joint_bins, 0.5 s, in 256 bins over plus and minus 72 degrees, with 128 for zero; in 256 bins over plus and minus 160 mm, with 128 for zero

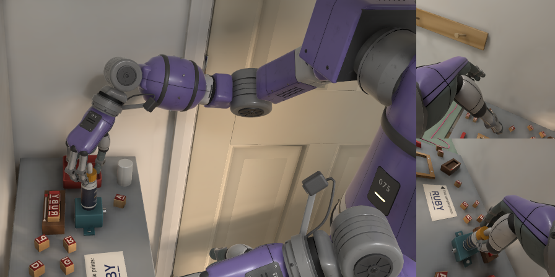R joints 11 42 15 89 64 -74 -41, 408 -421 134, 1 0 -100, 88 47 0, 27, tips 15 25 124, 23 67 126, 7 67 125, -10 40 66. L joints 27 14 -12 134 25 -87 65, 442 58 356, 26 -71 -65, -95 -31 -5, 96, tips 15 12 123, 21 -106 124, 4 -106 125, -13 -107 122. Torso joints 541. Base. Camera 696 442 884, -45 -69 -57, -88 46 14

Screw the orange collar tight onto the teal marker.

122 110 134 152 75 128 196 23 128 136 127 128 122 127 127 124 127 128 128 126 128 128 128 128 128 128 128 255 128 128 128 128 128 128 128 128 128 128 128 128 128 128 128 128
